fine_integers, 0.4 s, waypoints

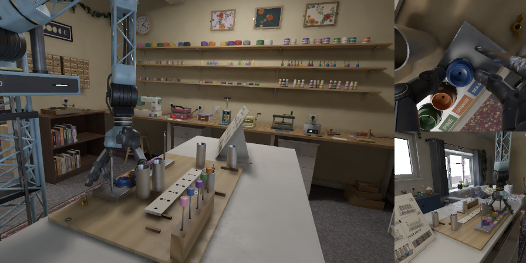R 538 108 55, 11 -14 -98, -81 -59 -1, 46, tips 0 -36 175, 30 98 175, 0 33 177, -30 98 176. Base. Camera 1042 -391 369, -42 88 -21, 90 44 5
53809,10800,5537,27222,-13936,2525,4560,0,-3592,17526,3034,9822,17538,0,3299,17694,-3034,9804,17550,0,0,0

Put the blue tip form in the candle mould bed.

53843,10830,5967,27296,-13837,2399,6621,0,-4504,17617,3034,12301,15892,0,4322,17877,-3034,12281,15906,12,1,2
